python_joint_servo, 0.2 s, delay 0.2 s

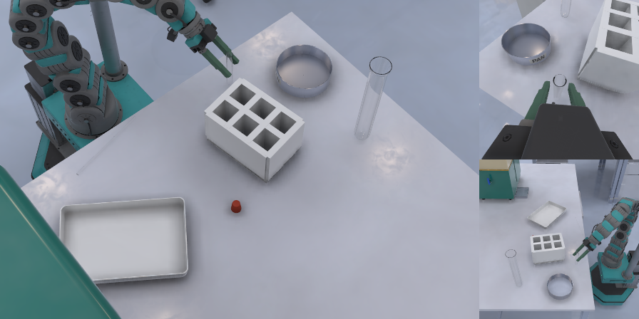R joints -51 -6 3 27 -29 18 35, 408 266 838, 64 30 -71, 42 -91 0, 38. Torso joints 182. Camera 1335 -492 2391, -38 33 -86, 64 77 1
arm.servo_j([-0.890, -0.112, 0.049, 0.467, -0.509, 0.311, 0.613])
arm.gripper.move(0.038)
torso.move(0.182)

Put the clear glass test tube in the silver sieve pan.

arm.servo_j([-0.870, -0.106, 0.052, 0.472, -0.514, 0.295, 0.614])
